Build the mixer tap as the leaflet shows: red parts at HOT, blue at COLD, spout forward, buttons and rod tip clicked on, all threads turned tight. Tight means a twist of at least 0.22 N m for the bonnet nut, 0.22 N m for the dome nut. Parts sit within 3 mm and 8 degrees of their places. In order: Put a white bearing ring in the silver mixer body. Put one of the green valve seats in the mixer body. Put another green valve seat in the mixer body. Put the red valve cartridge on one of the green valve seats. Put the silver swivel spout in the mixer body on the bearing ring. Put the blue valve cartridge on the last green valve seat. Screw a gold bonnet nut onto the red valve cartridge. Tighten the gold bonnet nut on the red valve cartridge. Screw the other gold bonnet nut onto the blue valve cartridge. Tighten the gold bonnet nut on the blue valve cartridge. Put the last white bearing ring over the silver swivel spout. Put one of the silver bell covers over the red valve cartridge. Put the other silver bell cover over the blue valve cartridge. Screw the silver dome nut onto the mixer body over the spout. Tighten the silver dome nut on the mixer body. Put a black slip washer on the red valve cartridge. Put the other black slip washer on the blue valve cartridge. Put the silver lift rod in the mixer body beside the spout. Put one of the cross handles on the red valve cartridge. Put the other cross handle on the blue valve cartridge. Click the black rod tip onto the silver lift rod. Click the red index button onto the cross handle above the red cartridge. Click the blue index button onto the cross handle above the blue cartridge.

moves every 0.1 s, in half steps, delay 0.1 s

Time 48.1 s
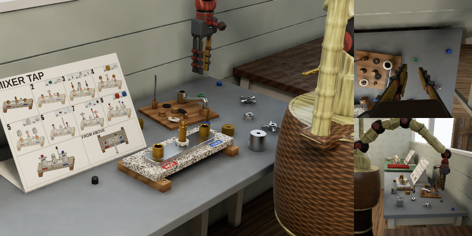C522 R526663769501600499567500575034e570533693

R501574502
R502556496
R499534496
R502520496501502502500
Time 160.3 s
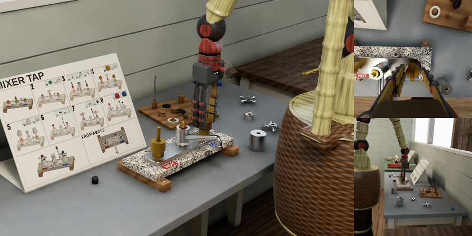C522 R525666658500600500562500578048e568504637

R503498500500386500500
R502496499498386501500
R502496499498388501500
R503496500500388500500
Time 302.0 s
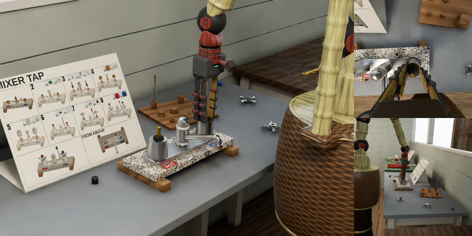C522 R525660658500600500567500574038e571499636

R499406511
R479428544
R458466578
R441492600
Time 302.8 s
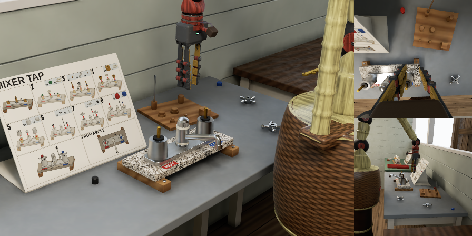C522 R511643682501600499567500574038e571498643

R446496601
R444498600
R444500600
R444498600
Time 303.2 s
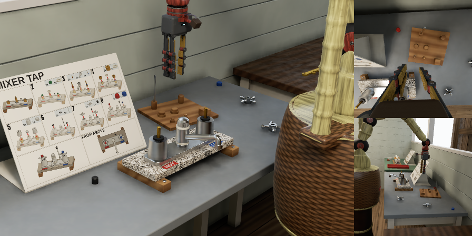C522 R500643703501600499567500574038e563506655

R447496598
R450496595
R455500586
R470518560
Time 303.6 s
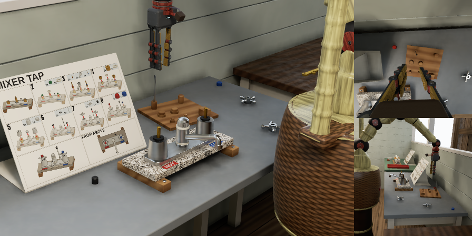C522 R488643724501600499567500574038e555517666

R485534531
R495534510
R500522500
R502508499
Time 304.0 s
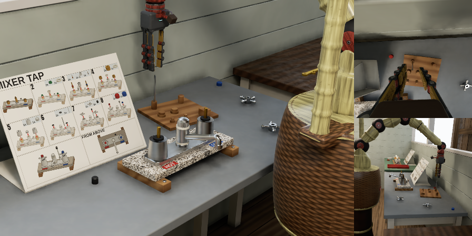C522 R483649733501600499567500574038e551526672

hold
hold
R505518496501500502482
R505538493
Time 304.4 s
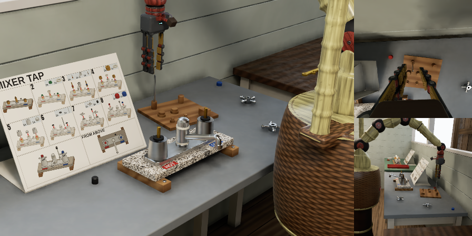C522 R483650733500600500567500574038e550527673

R505550493
R502544499
R503534497
R504518499
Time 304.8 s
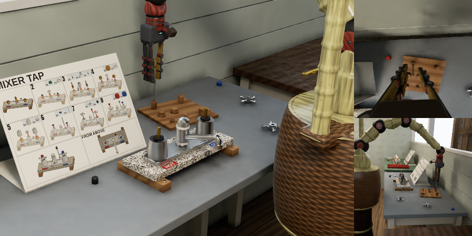C522 R483660732500600500567500574027e548531674

R504506499
hold
hold
hold
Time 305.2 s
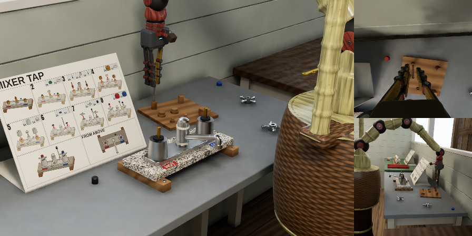C522 R483663732500600500567500574020e548532674

R502496499500500500480
hold
hold
hold
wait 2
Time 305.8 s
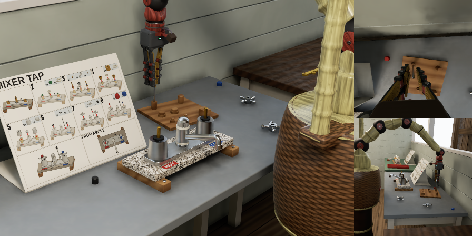C522 R483663732500600500567500574020e548533674

hold
hold
hold
hold
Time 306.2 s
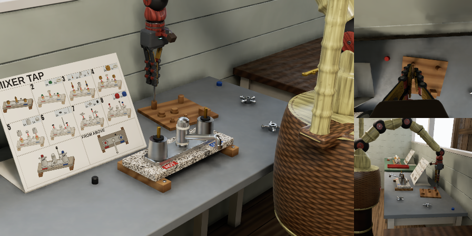C522 R483663732500600500567500574005e548533674

hold
hold
hold
hold
R503474500
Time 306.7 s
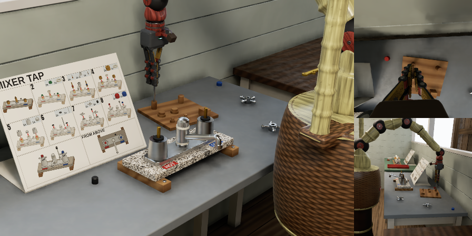C522 R483663732500600500567500574004e548533674

R504450499
R505422493
R509408482
R516410457
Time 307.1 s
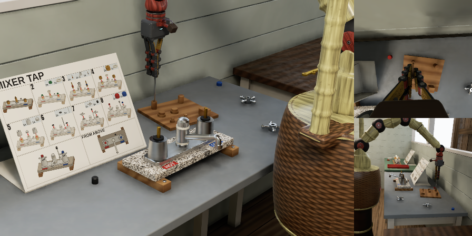C522 R483652731500600501567500574004e550527672

R524424432
R531450410
R532468402
R534486395
